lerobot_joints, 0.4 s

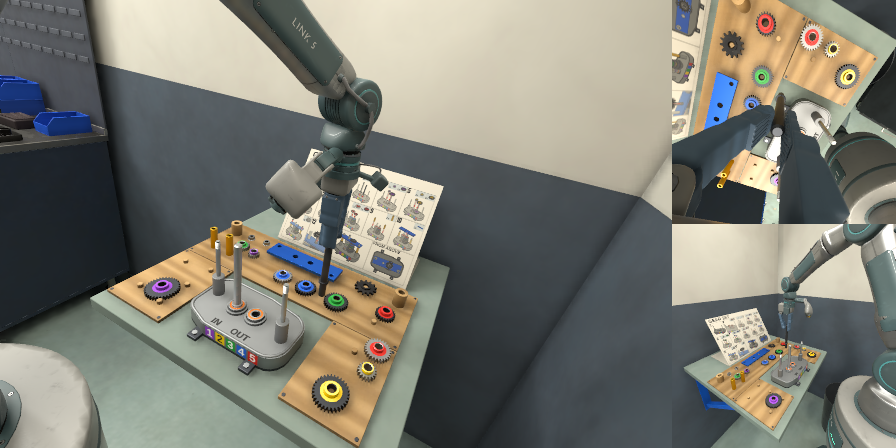R joints 45 23 100 0 56 -121, 409 -379 207, 1 -1 -100, -97 24 -1, 14. Torso joints 198. Base. Camera -104 -390 503, 89 0 -45, 8 -98 16
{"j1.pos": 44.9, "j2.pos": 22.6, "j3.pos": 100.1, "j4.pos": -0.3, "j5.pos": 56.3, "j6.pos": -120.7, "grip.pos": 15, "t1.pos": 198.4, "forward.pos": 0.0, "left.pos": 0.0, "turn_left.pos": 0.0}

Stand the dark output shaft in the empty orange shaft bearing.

{"j1.pos": 40.4, "j2.pos": 12.2, "j3.pos": 117.6, "j4.pos": -0.4, "j5.pos": 50.3, "j6.pos": -116.1, "grip.pos": 9, "t1.pos": 198.4, "forward.pos": 0.0, "left.pos": 0.0, "turn_left.pos": 0.0}
